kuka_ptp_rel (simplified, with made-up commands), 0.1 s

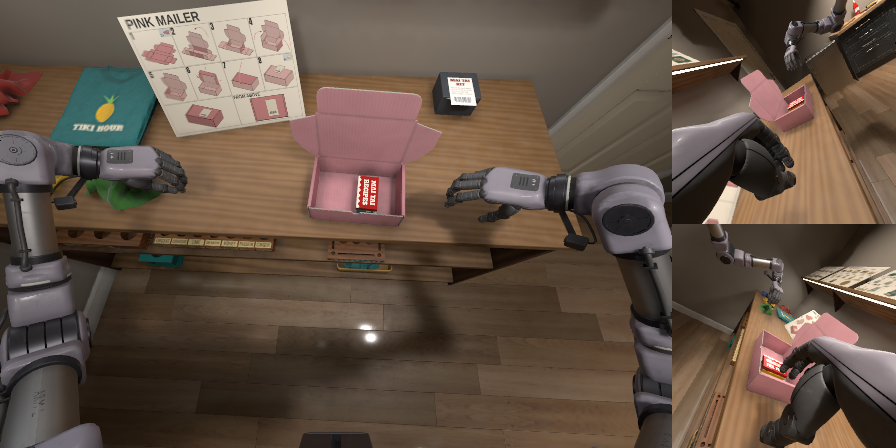R joints 11 57 124 96 -72 -32, 445 -284 1027, 10 24 -96, 39 88 26, 70, tips 15 4 125, 24 89 126, 5 89 125, -15 89 122, -36 87 110. L joints 29 46 91 96 -96 -57, 511 376 999, 7 -25 -96, -26 93 -26, 5, tips 15 -37 124, 21 -57 126, 5 -57 126, -12 -58 122, -30 -58 110. Torso joints 519. Base. Head 0 69. Camera 216 0 1526, 36 0 -93, 0 -100 0

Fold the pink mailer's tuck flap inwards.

R: PTP_REL {A1 3.51, A2 -2.09, A3 -2.32, A4 0.93, A5 -1.73, A6 0.06}
R: GRIP(58.1)
R: SET_thumb({thumb_x 0.0, thumb_y 3.6, thumb_z 0.0})
R: SET_index({index_x -0.5, index_y -3.2, index_z 0.0})
R: SET_middle({middle_x 0.0, middle_y -3.8, middle_z 0.0})
R: SET_ring({ring_x 0.5, ring_y -3.8, ring_z 0.0})
R: SET_little({little_x 0.6, little_y -3.1, little_z -0.3})
L: PTP_REL {A1 -0.43, A2 -2.14, A3 1.47, A4 0.04, A5 0.23, A6 0.80}
L: GRIP(5.1)
